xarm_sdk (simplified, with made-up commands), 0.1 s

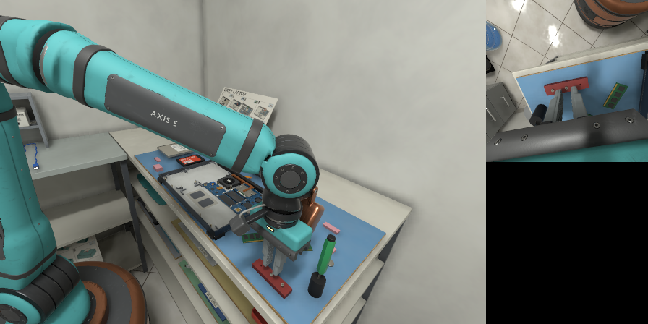R 550 -359 55, 0 0 -100, -21 98 0, 16. Camera 328 -593 431, 46 78 -43, 87 -49 5
arm.set_servo_cartesian([550.4, -359.0, 55.2, 179.9, 0.2, -167.8])
arm.set_gripper_position(127)

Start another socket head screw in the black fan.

arm.set_servo_cartesian([550.0, -359.0, 45.8, 179.9, 0.2, -167.8])
